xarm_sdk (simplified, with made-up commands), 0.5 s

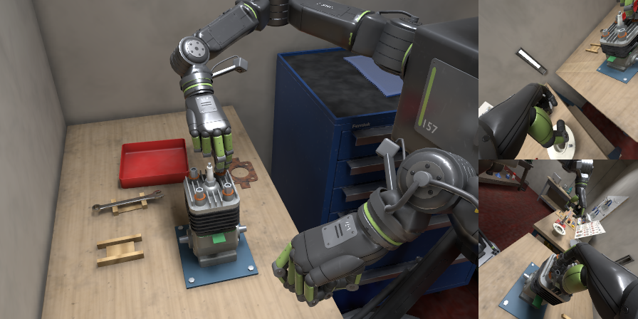R 439 -226 205, 1 19 -98, 4 98 19, 3, tips 14 37 124, 25 53 125, 6 57 125, -10 43 56, -22 42 51. L 434 135 234, 0 0 -100, -92 39 0, 18, tips 17 -23 106, 17 -70 108, 6 -44 74, -10 -40 66, -21 -39 60. Base. Camera 666 440 706, -31 -76 -57, -93 38 0
right.set_servo_cartesian([439.0, -225.5, 205.3, 169.0, 0.2, 177.7])
right.set_gripper_position(25)
right.move_thumb(14.0, 37.4, 123.5)
right.move_index(24.7, 53.1, 125.3)
right.move_middle(5.8, 57.4, 124.8)
right.move_ring(-9.8, 43.2, 55.7)
right.move_little(-22.1, 41.9, 51.0)
left.set_servo_cartesian([434.3, 134.7, 233.5, -179.8, 0.2, -112.8])
left.set_gripper_position(162)
left.move_thumb(17.0, -23.5, 106.4)
left.move_index(17.3, -69.7, 107.5)
left.move_middle(6.5, -43.8, 74.1)
left.move_ring(-9.7, -40.3, 65.9)
left.move_little(-21.0, -39.3, 59.7)
base.move(0.0, 0.0, 0.0)

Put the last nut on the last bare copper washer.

right.set_servo_cartesian([438.2, -224.5, 203.8, 167.4, 0.4, 140.5])
right.set_gripper_position(0)
right.move_thumb(18.0, 47.6, 120.5)
right.move_index(22.4, 46.0, 122.5)
right.move_middle(5.7, 51.2, 122.0)
right.move_ring(-9.9, 42.7, 55.8)
right.move_little(-21.5, 41.1, 51.5)
left.set_servo_cartesian([434.7, 134.9, 233.2, -179.8, 0.2, -112.8])
left.set_gripper_position(164)
left.move_thumb(17.2, -22.9, 106.5)
left.move_index(17.3, -69.8, 107.5)
left.move_middle(6.5, -43.9, 73.6)
left.move_ring(-9.7, -40.4, 65.8)
left.move_little(-20.7, -39.3, 59.7)
